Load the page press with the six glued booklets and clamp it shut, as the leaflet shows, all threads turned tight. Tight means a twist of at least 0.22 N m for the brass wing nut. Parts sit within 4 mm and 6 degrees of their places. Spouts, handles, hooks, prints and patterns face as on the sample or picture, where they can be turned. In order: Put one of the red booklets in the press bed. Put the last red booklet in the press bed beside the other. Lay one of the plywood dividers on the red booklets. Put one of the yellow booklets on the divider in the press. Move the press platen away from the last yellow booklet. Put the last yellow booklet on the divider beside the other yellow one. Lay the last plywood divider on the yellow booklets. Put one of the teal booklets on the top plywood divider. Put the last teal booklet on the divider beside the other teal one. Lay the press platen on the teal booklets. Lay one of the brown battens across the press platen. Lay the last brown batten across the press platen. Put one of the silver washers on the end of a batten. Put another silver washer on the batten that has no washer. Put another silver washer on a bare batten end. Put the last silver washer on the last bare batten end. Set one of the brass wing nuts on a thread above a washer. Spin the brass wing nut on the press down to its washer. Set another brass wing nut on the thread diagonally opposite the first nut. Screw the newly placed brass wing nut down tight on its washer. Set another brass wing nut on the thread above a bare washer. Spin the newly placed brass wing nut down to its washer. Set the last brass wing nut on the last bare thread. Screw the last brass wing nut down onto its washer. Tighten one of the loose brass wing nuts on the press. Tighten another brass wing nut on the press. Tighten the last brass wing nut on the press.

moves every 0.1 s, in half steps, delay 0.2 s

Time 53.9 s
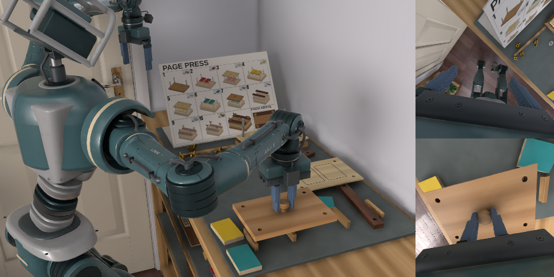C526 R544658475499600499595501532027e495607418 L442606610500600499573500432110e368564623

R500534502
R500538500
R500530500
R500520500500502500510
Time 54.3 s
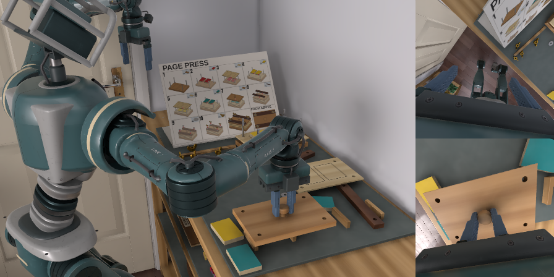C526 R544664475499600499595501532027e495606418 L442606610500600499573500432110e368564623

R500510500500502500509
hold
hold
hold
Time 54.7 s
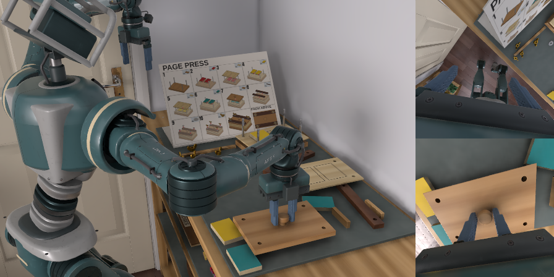C526 R544668475499600499595501531036e495606419 L442606610500600499573499432110e368564623

hold
R498484500
R498468500500498502540
R490460502500488504540
R480460502502476506540
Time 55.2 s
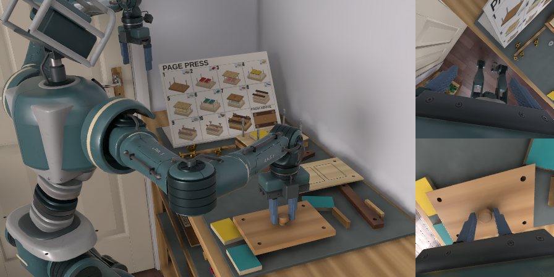C526 R543665475499600499595501531041e495606418 L442606610500600499573499432110e368564623

R468472504504460508540e492508494
R460488504506448512540
R456498504506444514532
R454502504506442514500
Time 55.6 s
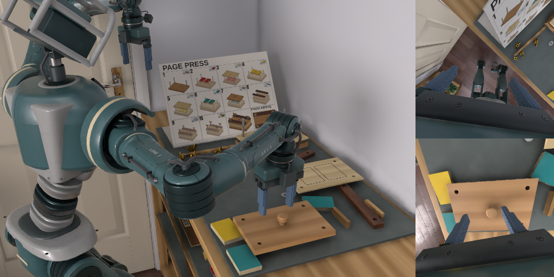C526 R537659476493600501582506557077e493607417 L442606610500600499573499432110e368563623

R454504504506442514500
R454504504506442514500
R454502504506442514500
R454502502506442516500
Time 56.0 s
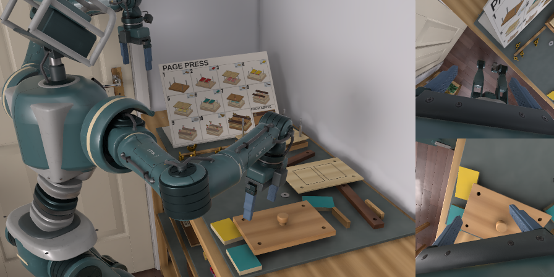C526 R526659477480598499544510589100e492607417 L442606610500600499573500432110e368564623

R456504502506442516500
R456504502506442514500e504508502
R456502502506442514500
R456502502506444514500
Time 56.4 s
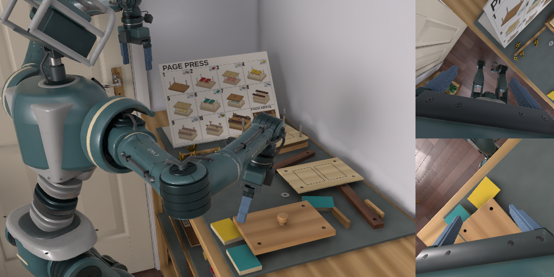C526 R517660477472596494507508599100e492607417 L442606610500600499573499432110e368564623

R458504502506446512500
R462508502506452512500
R474516502504466510500
R488522500502482506500
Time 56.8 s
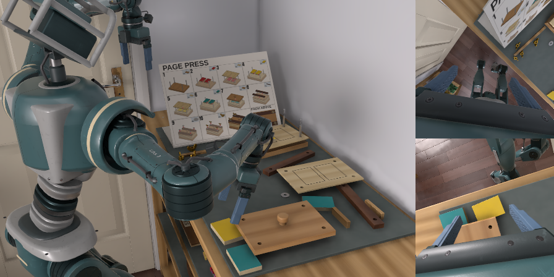C526 R508661477466593486466502594100e493607417 L442606610500600499573499432110e368564623

R496516500500492502500
R498506500
hold
hold
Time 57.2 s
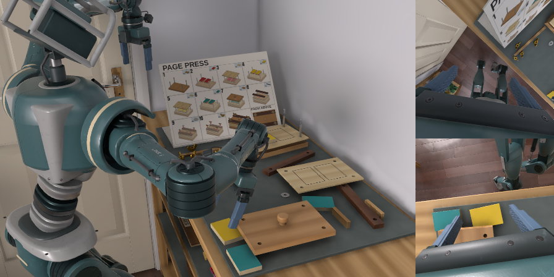C526 R506664477465592483458501591100e494607418 L442606610500600499573499432110e368564623

hold
R502516498
R502532498
R502544498
R502548498
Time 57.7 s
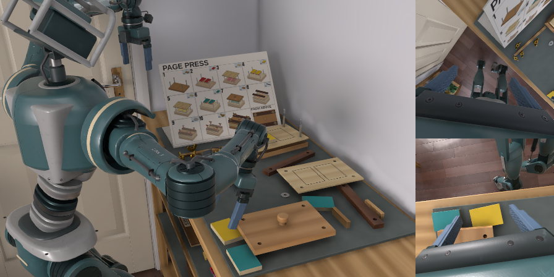C526 R506666477465592483458501591100e494607418 L442606610500600499573499432110e368564623

R500540498
R500528498
hold
R502504500
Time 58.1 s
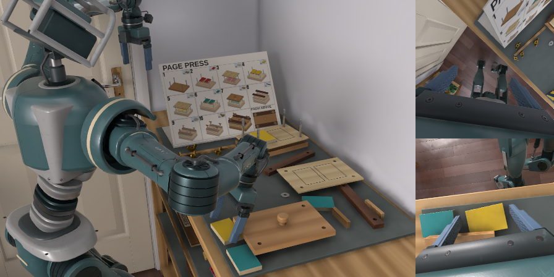C526 R506676476465592483458501591100e496606419 L442606610500600499573499432110e368564623

hold
R500500500500500500478
hold
hold
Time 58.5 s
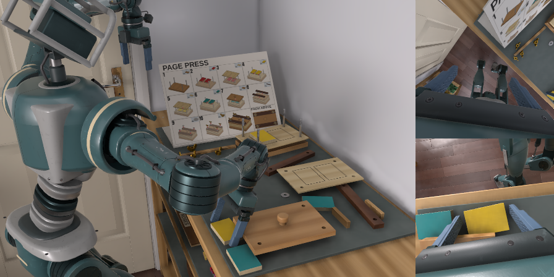C526 R507676476465592483458501591091e496606419 L442606610500600499573499432110e368564623

hold
hold
hold
R500500500500500500496
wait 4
R494496496
R488490492502500498500e482504490
R486474492
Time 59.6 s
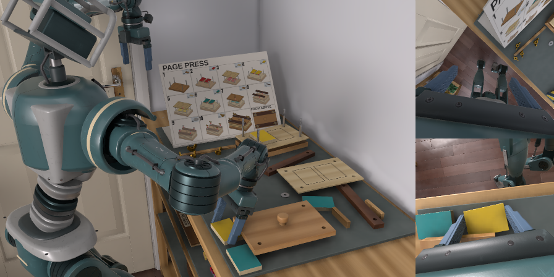C526 R506676476465592483458501591081e495606419 L442606610500600499573499432110e368564623

R488456492
R494438496
R498426500
R498420502
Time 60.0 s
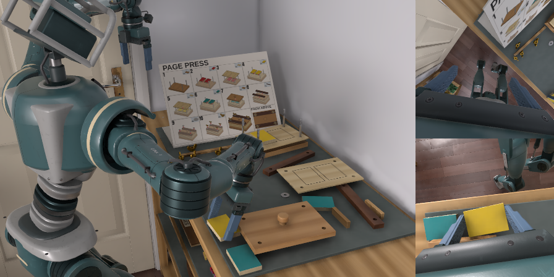C526 R504669474466593484458500591081e490606416 L442606610500600499573499432110e368564623

R500420504500502502500e504490504
R506422514500510502500e514480510
R512428530498522502500e530480520
R520440556500536502500e548492532
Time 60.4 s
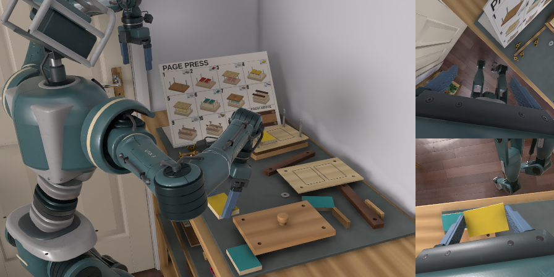C526 R504652475466593485460500591081e491604416 L442606610500600499573500432110e368564623

R528456578500550502500
R534476590500558502500
R536490592500560500500
R538498594502562500500
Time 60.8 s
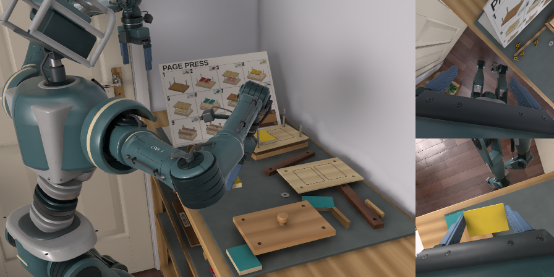C526 R510640491462592497494501600081e503605425 L442606610500600499573500432110e368564623

R540500594502564500500
R540500594500564500500
R540500594500562500500
R540500592500562500500
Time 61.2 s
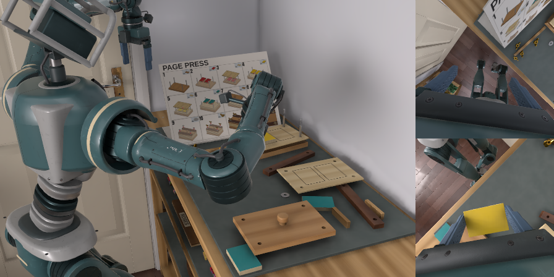C526 R517640509464593512535501594081e514610436 L442606610500600499573500432110e368564623

R542498592500562500500
R542498592500564500500e532510554
R542500590500564500500e528508556
R542500590502562498500
